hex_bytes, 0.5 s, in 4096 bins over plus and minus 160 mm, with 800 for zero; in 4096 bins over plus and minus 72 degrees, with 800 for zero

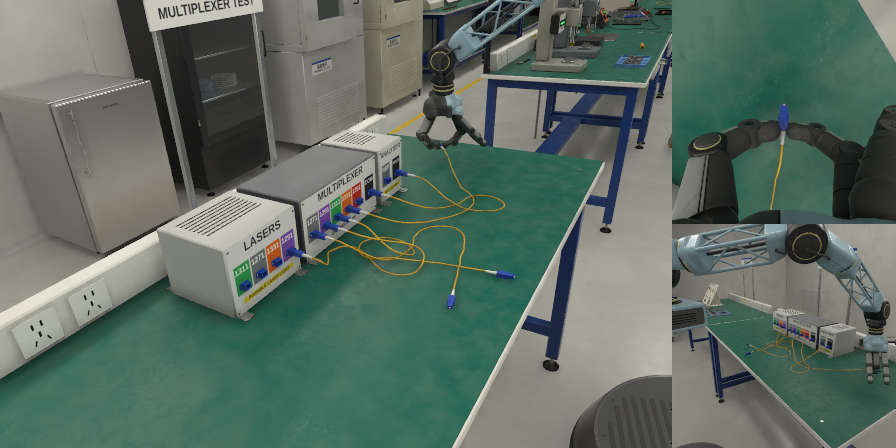R 292 546 1532, 2 99 10, 99 -3 13, 6, tips 0 -16 157, 30 124 158, 0 13 159, -30 123 159. Camera 585, -3 46 89, 100 7 0

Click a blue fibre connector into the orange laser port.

5B2A7851C85187F784FFF800800800800800800800800800800800800
